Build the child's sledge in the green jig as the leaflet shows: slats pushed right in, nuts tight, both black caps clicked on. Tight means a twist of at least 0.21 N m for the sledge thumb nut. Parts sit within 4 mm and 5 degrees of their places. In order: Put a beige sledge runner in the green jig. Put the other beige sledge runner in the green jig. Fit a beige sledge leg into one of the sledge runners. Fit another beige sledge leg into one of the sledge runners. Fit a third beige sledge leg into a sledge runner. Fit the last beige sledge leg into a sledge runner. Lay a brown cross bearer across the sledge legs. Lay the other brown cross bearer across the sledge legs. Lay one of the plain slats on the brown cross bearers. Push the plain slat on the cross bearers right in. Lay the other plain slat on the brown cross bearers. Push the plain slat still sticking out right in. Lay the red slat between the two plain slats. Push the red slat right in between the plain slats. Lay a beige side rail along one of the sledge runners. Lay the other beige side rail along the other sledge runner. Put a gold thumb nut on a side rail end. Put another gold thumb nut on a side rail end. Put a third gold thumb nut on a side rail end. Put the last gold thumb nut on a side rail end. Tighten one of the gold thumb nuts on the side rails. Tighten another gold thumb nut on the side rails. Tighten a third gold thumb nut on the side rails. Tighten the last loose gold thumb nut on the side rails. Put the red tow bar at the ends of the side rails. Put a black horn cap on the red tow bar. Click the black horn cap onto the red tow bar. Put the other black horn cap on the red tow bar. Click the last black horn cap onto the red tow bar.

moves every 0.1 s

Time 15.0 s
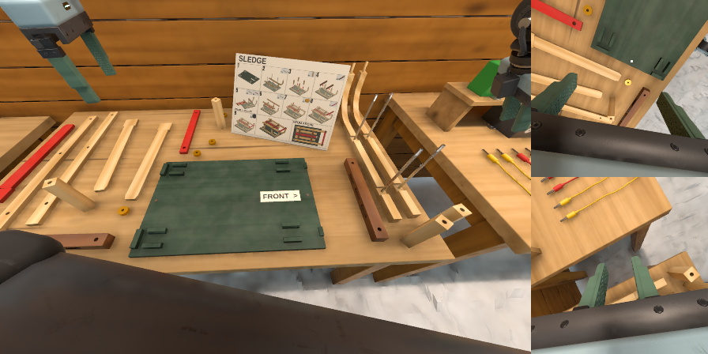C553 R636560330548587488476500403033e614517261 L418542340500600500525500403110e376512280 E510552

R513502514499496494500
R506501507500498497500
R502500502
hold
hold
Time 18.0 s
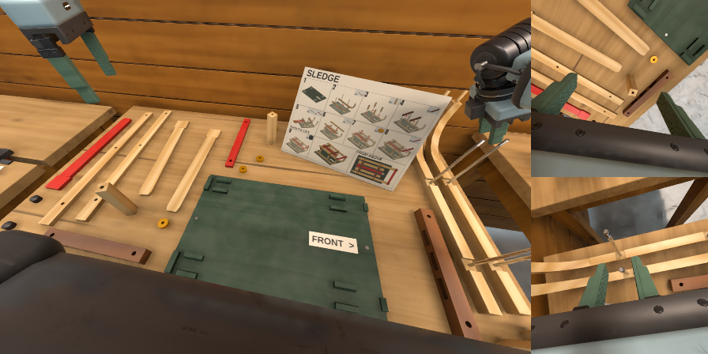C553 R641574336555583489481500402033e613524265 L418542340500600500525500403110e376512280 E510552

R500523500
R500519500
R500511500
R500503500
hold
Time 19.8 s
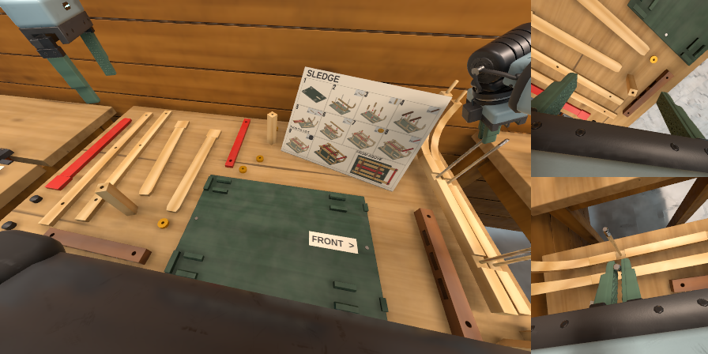C553 R641576336555583490482500402007e613524264 L418542340500600500525500403110e376512280 E510552

hold
hold
R499489500
R498478499500501500500
R493469495500503500500
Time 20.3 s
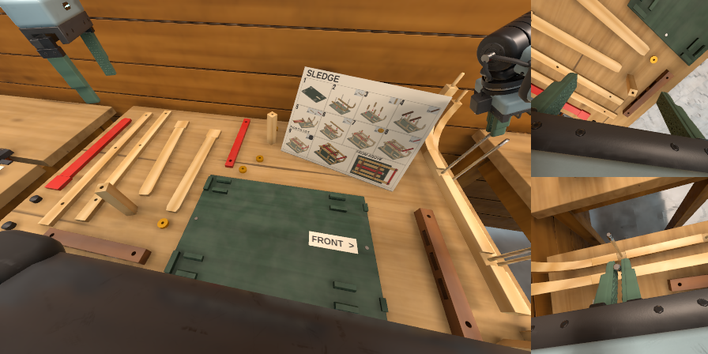C553 R641570336555583490482500402007e612522264 L418542340500600500525500403110e376512280 E510552

R487467489500506500500
R474478480500511500500
R462491472500516500500e501485492
R456498467499518500500e499483493
R455499466499519500500e497482494
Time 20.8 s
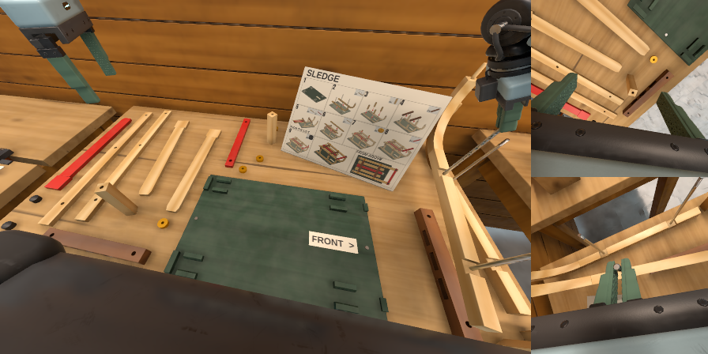C553 R625559324551583478459501409007e612513261 L418542340500600500525500403110e376512280 E510552

R455500466499519500500e497485495
R454500466500519500500e496484495
R454500466500519500500e496487496
R454499466499519501500e497491497
R454500467499519501500e498493497
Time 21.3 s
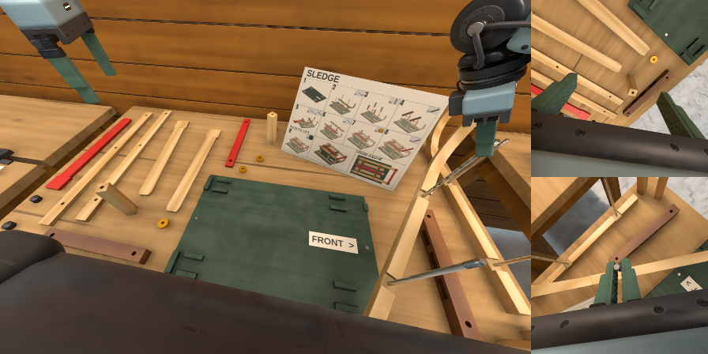C553 R600559306540583461430500429007e611506258 L418542340500600500525500403110e376512280 E510552

R453500467499519500500e497493498
R453500467499519500500e497493498
R453499467500519501500e497493498
R453499467500519501500e497492497
R453500467499519501500e498496499
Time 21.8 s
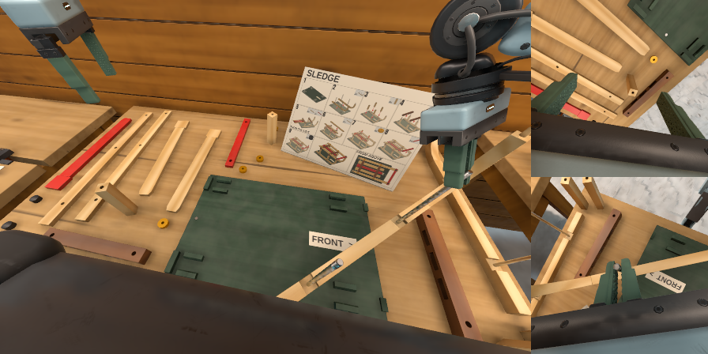C553 R574559288524583449409500458007e609502257 L418542340500600500525500403110e376512280 E510552

R452500468499519501500
R452500468500519501500
R452499468500519501500
R453499468500520501500e497500502
R452500469500520501500e500507505
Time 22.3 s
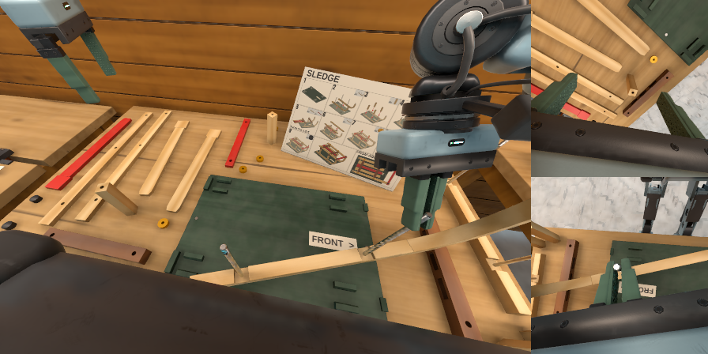C553 R548559270504583444400499492007e608500257 L418542340500600500525500403110e376512280 E510552

R453501469499519501500e498507507
R459507473499516501500e495502506
R467514479499513501500e493500506
R481522488499508501500e495505508
R493525496
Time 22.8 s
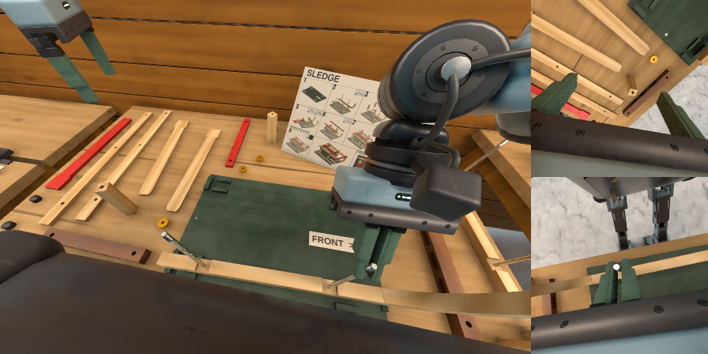C553 R529565258489582444402499518007e605501261 L418542340500600500525500403110e377512280 E510552

R499517500
hold
hold
hold
R501507501
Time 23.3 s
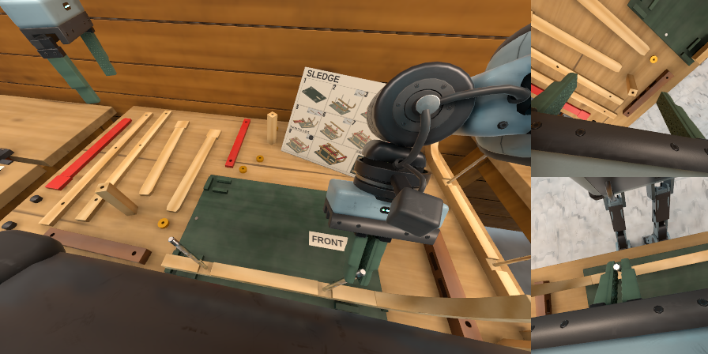C553 R529570258488582444402499519007e605504262 L418542340500600500525500403110e376512280 E510552

R502515502501501500500
R502515501500502500500
R501511500
R501509500
R500507500
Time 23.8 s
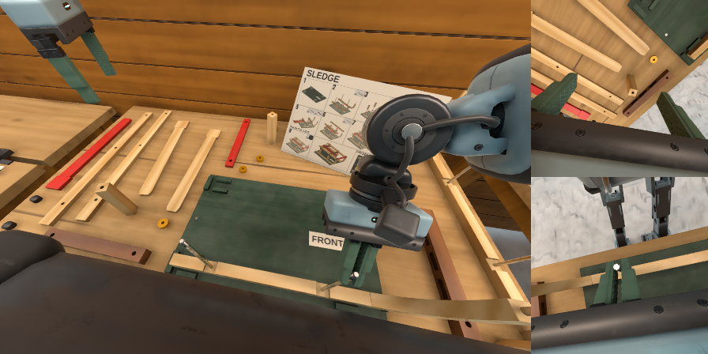C553 R530577258487582444402499521007e605507264 L418542340500600500525500403110e376512280 E510552

R500504500
hold
hold
hold
R499501501
R499503501
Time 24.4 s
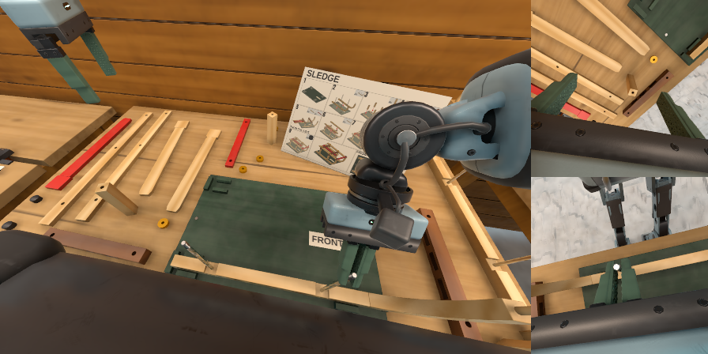C553 R530579258487582444402499521007e605508265 L418542340500600500525500403110e376512280 E510552

R498502501
R497501501500500500518
R497500501
hold
hold
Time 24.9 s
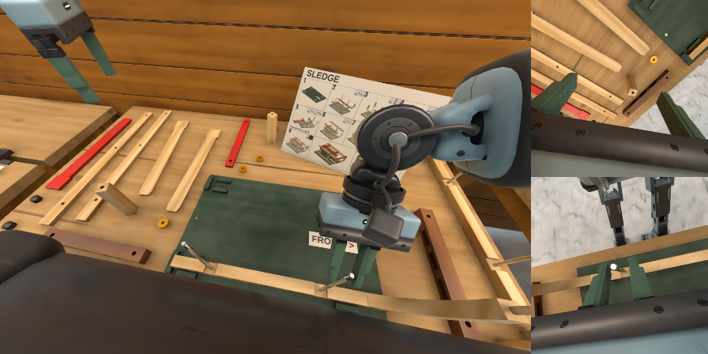C553 R529579259487582444402499521025e604508265 L418542340500600500525500403110e376512280 E510552

hold
hold
hold
hold
R500488500
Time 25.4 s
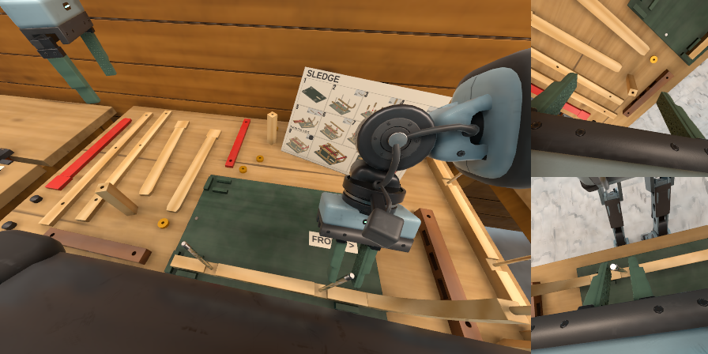C553 R529579258487582444402499521025e604508265 L418542340500600500525500403110e376512280 E510552

R503475501500499500508
R514473506501495500500
R527477512502490500500e512491485
R540486518502486500500e515498486
R549494522502483500500e516505488
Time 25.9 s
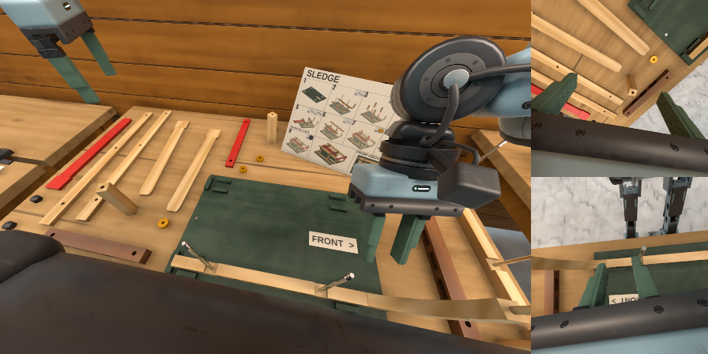C553 R543567265496584446400498504033e609505259 L418542340500600500525500403110e376512280 E510552

R552497524502481500500
R552497525503480499500
R552497525503480499500
R552498525503480500500
R552498526503480500500e513507489
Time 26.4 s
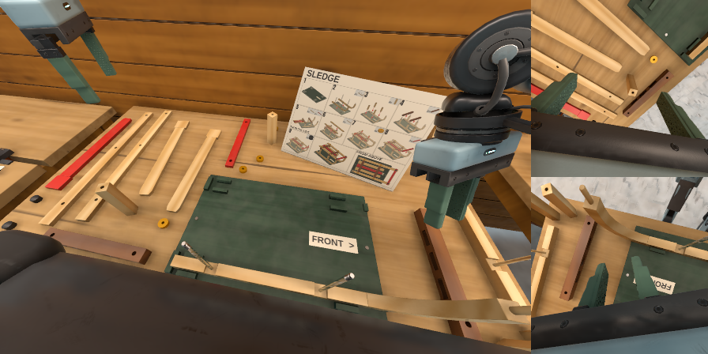C553 R569566277513587452404498471033e619510252 L418542340500600500525500403110e376512280 E510552

R552498526502481500500e511505489
R551497526502481501500e511506489
R552497526503480501500e511507489
R551498526503480501500e510507490
R551498526502480501500e509508491
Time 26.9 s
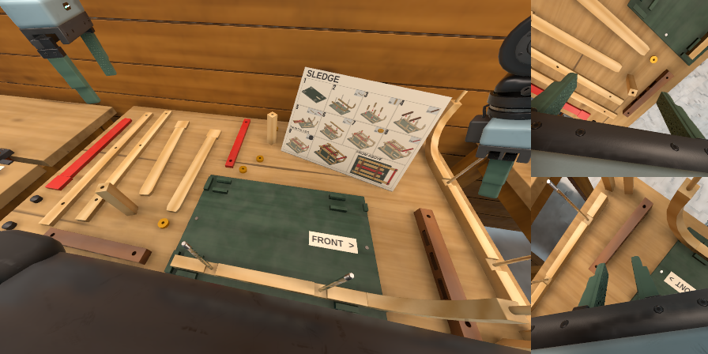C553 R600564292527590465424498436033e625513246 L418542340500600500525500403110e376512280 E510552

R551498527502480501500e507504491
R551498527503480501500
R551497527503480501500
R550497527502480502500
R550497527502481502500
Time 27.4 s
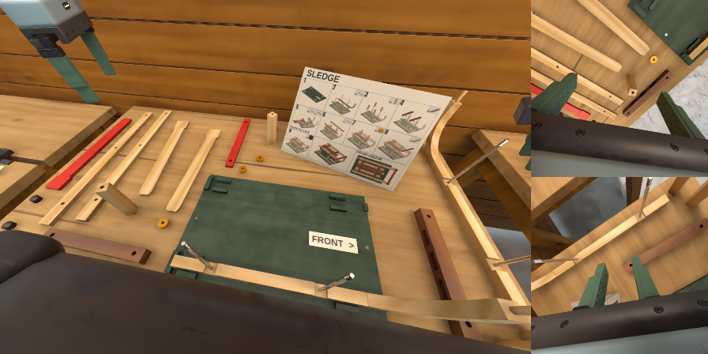C553 R628562306534592481452499412033e628516242 L418542340500600500525500403110e376512280 E510552

R550498527502480501500
R548498526502480501500
R544498525501482502500
R533498519501487501500
R521499513501491500500
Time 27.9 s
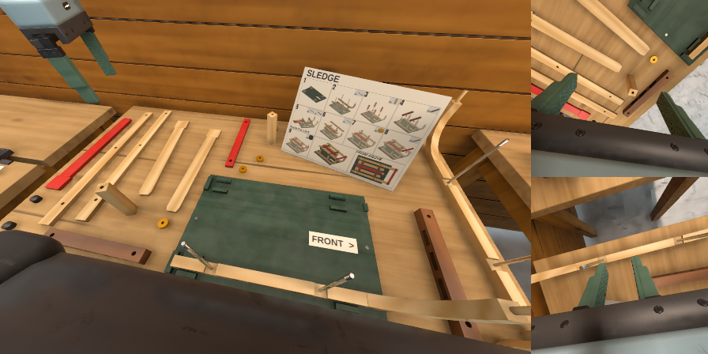C553 R651561317535593493480500402033e627518245 L418542340500600500525500403110e376512280 E510552

R510500507
hold
hold
hold
B501500500
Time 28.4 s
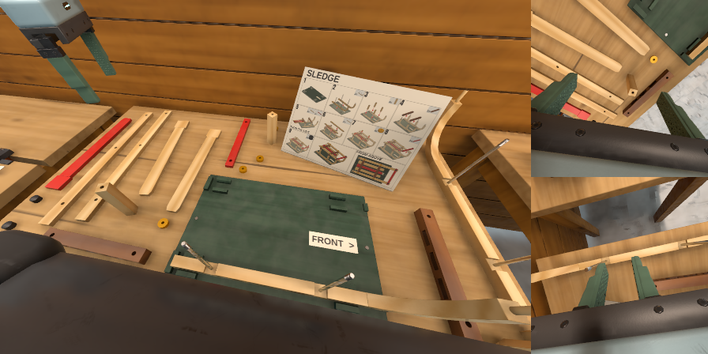C553 R652561319535593494482501402033e627518245 L418542340500600500525500403110e376512280 E510552

B510500500
B524499501
B537499501
R501503505 B540499501
B531499500
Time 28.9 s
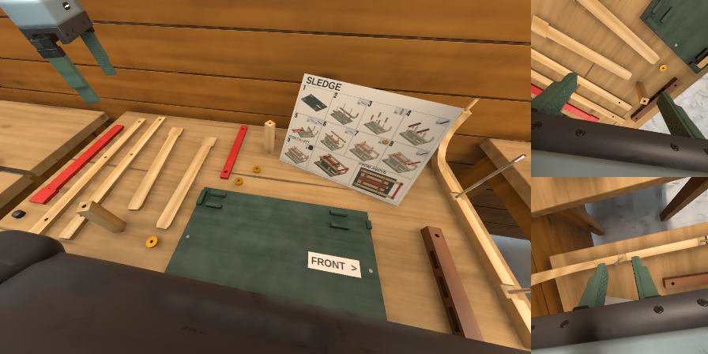C553 R652562318535593494482501402033e626518242 L418543340500600500525500403110e376512277 E510552

B514499500
hold
hold
hold
hold
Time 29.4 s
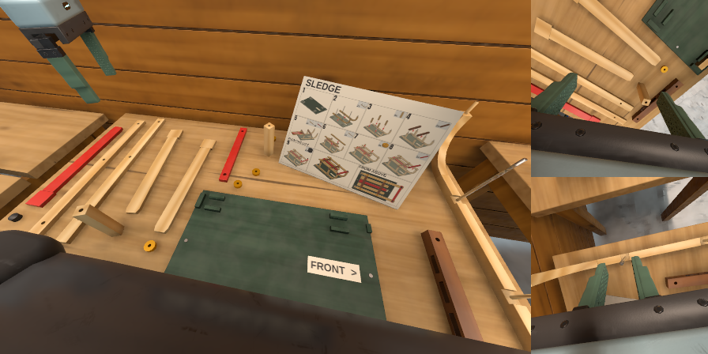C553 R652561319535593495482501402033e627518245 L418542340500600500525500403110e376512280 E510552

hold
hold
hold
hold
hold
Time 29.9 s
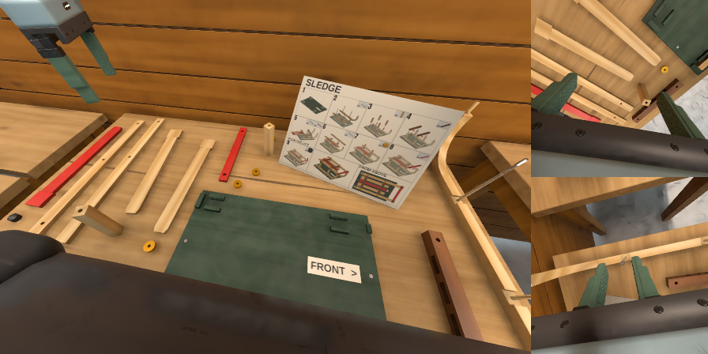C553 R652561319535593494482501402033e627518245 L418542340500600500525500403110e376512280 E510552

R500507500
R500515500
R501526500
R501535500
R500534500
